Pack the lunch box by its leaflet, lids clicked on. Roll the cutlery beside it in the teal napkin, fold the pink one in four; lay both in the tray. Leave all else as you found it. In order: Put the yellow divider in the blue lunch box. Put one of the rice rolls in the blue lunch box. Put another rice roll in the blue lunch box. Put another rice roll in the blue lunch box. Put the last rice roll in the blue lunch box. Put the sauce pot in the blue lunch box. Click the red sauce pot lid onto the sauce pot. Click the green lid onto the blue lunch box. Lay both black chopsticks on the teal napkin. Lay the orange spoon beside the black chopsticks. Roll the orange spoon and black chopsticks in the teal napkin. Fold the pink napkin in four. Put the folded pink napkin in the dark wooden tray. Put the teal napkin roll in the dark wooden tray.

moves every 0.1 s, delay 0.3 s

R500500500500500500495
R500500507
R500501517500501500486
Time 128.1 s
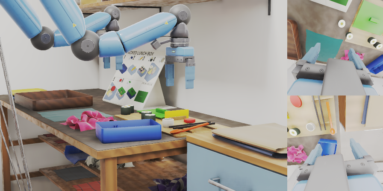C507 R531539637500600500556500417094e456503621 L468532758500600500556500417094e400498725

R501503529
R502504539500501500486
R502504544500501500500
R501505545500501500491
R501505545500502500500
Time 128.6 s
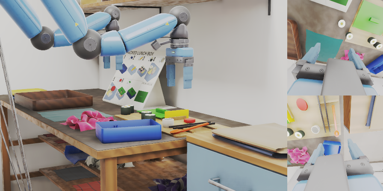C507 R532540649500600500554500416070e458502626 L468532758500600500556500417094e400498725

R501504545501502500491
R502504545
R502504545500501499491
R501504545500502499500
R501504545501502500491
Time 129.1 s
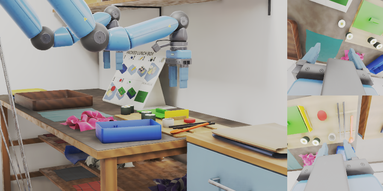C507 R532543671499600500552500415052e461497635 L468532758500600500556500417094e400498725

R502504544
R502504544500501500496
R501503538
R501502528501501499500
R500502516
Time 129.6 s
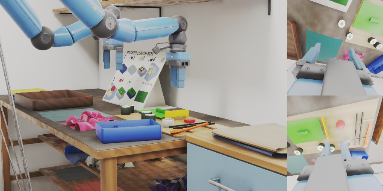C507 R534546696500600500550500413030e467486649 L468532759500600500556500417094e400498725

hold
hold
hold
hold
hold
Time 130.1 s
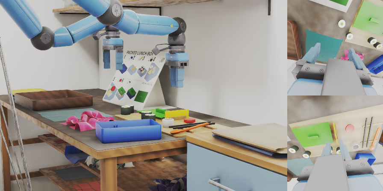C507 R534547707500600500549500413030e472475658 L468532759500600500556500417094e400498725

R500500500
R500504500e501503501 L499504500e500505500
R500512500e501511501 L499512500e500513500
R500520500e501517501 L500520500e500519500
R501525500e502517501 L501525500e499521499
R500523500e502517501 L500524500e499521499
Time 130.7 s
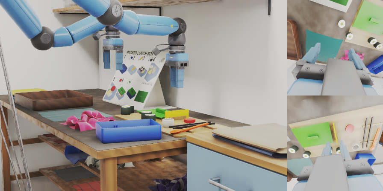C507 R534548707500600500549500413030e472475658 L468533759500600500556500417094e400499725

R500519500e501518500 L500520500e499520500
R500518500500500500500e500519500 L500518499e500520500
R499519500e500520500 L499519499e500521500
R500519500e500521500 L499519500e500520500
R500516500e499522499 L500516500e501520501
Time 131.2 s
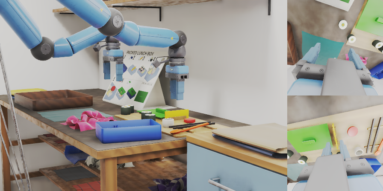C507 R534560707500600500549500413030e472485658 L468545759500600500556500417094e399509724

R500510500e499521499 L500510500e502517501
hold
L500500500
hold
R499501499
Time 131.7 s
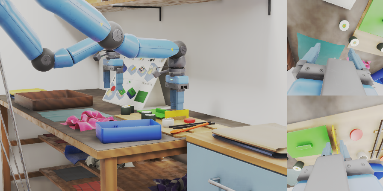C507 R534569707500600500549500413030e472497658 L468555758500600500556500417094e400520725

hold
R500502500500500500497
R500504499
R499507499500500500492
R499510499500501500500
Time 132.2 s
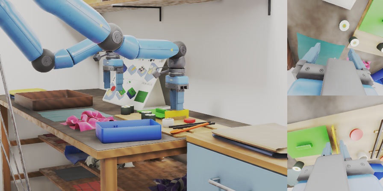C507 R534569707500600500549500413030e472497658 L468555758500600500556500417094e400521725

R499511499500501500496
R500508499
R500505499
hold
hold
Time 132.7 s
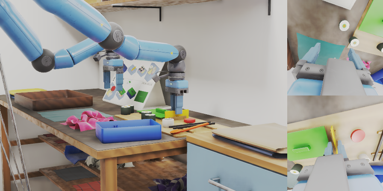C507 R534574706500600500548500412019e472496659 L468555758500600500556500417094e400521725

R499500500500500500480
hold
hold
hold
hold
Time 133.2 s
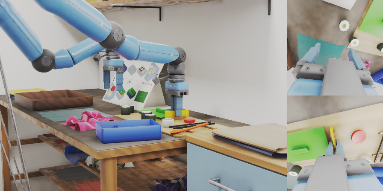C507 R534575706500600500548500412006e473496659 L468555758500600500556500417094e400521725

hold
R500498500 L500498500
R500493500e501492500 L500492500e500493500
R500484500e501483500 L500484500e500484500
R500477500e500480499 L499477500e500479500
R499475499e498483498 L499475499e501479500
R499476499e499483499 L500477499e501480500
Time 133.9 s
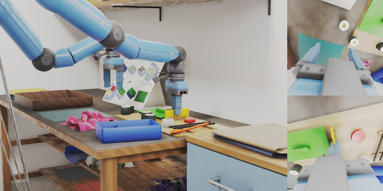C507 R534573706500600500548500412003e473495659 L468552759500600500556500417094e400519725

R500480500e500480500 L500481500e500480500
R500487500e502476502 L500487500e498482499
hold
hold
L499500500
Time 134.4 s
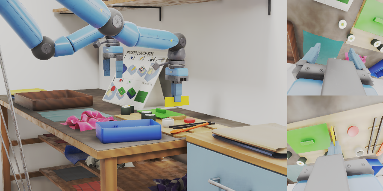C507 R534560706500600500548500412003e472484658 L468540758500600500556500417094e400508725

hold
hold
R494499492500496500500
R488500483500491500500
R482501474500487500500
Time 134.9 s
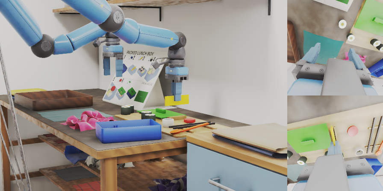C507 R534560706500600500548500412003e473481659 L468540758500600500556500417094e400506725

R478500468500484500500
R475500465500483500500
R475500466500483501500
R475500466499482501500
R475501466499482500500
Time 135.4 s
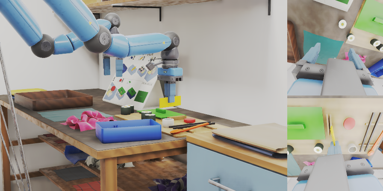C507 R525560694500600500566500425003e462498648 L468540758500600500556500417094e400506725

R476501466500483500500
R476500466500483500500
R476500466499482500500
R476501466499482501500
R476501467500483501500
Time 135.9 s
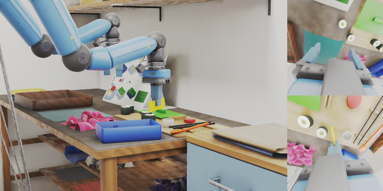C507 R512560675500600501587500451003e446513634 L468540759500600500556500417094e400506725

R476501467500483500500
R476501466499483500500
R476500466499483500500
R476500467500482500500
R476501467500482500500
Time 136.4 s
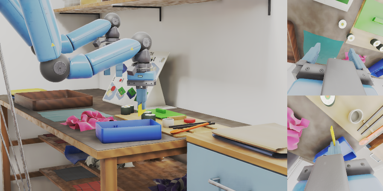C507 R498561657500600500598500483003e431520621 L468540758500600500556500417094e400506725

R476501467499483500500
R477500468499484501500
R482500474500487501500
R488500482500491500500
R494500491499495500500
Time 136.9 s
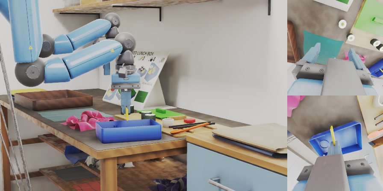C507 R484561637500600500598500519003e411523611 L468540758500600500556500417094e400506725

hold
R500500501500500500500
hold
R500500500
R501502499
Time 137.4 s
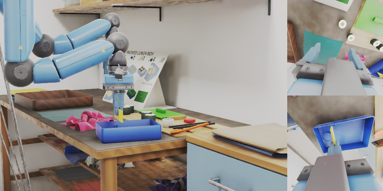C507 R480561632500600500596500527003e406523610 L468540758500600500556500417094e400506725

R501506499
R501509499
R500511499
R500511500
R500510500
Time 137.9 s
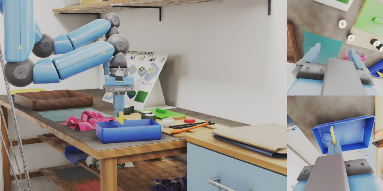C507 R481563632500600500596500527003e406523610 L468540758500600500556500417094e400506725

R500510500
R500510500
R500508500
R499505500
hold
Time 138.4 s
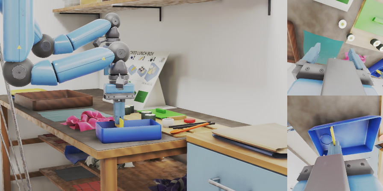C507 R481569632500600500596500527003e405522609 L468540758500600500556500417094e400506725

hold
hold
R500501500
R500503500
R500505500
R500506500
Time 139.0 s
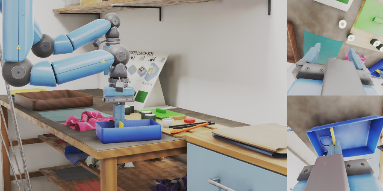C507 R481571632500600500596500527003e405522609 L468540758500600500556500417094e400506725

R500506500
R500506500
R500506499
R500505499
R500504500
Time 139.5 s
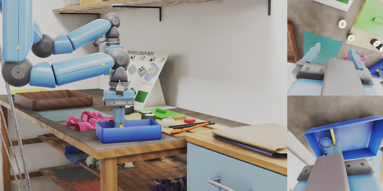C507 R481574632500600500596500527003e404522609 L468540758500600500556500417094e400506725

R500503500
hold
hold
R499503500
hold
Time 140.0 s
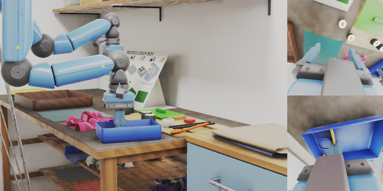C507 R481576631500600500596500527003e404522609 L468540758500600500556500417094e400506725

hold
R499504500
hold
R499506500
R499507500
hold
R499508500
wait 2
R499507500
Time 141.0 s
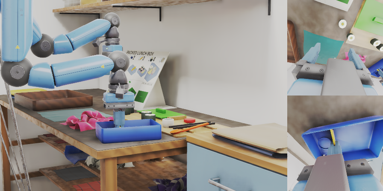C507 R481576631500600500596500527003e404522609 L468540758500600500556500417094e400506725

R499506500
R499504500
R499502500
R499500500
R499498500
R500497500
R500497500
hold
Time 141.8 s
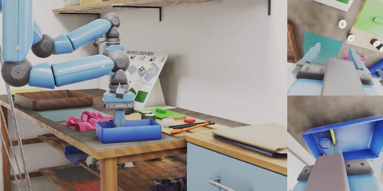C507 R481576631500600500596500527003e404522609 L468540758500600500556500417094e400506725

hold
hold
R500501500
R500502500 L500500500
R500503500
R500504500
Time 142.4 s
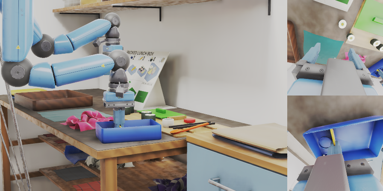C507 R481575631500600500596500527003e404522609 L468540758500600500556500417094e400506725

R500505500
R500507500
R500509500
R500511500
R500512500
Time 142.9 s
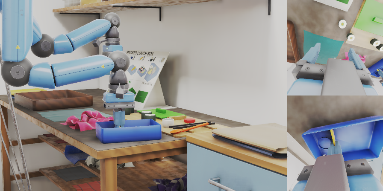C507 R481576631500600500596500527003e404522609 L468539758500600500556500417094e400506725

R499513500
hold
hold
hold
R500505500
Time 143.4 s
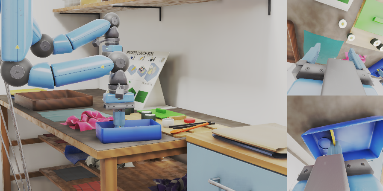C507 R481576631501600500596499527003e404522609 L467540758500600500556500417094e400506725

R499500500
R499499500
hold
hold
hold
hold
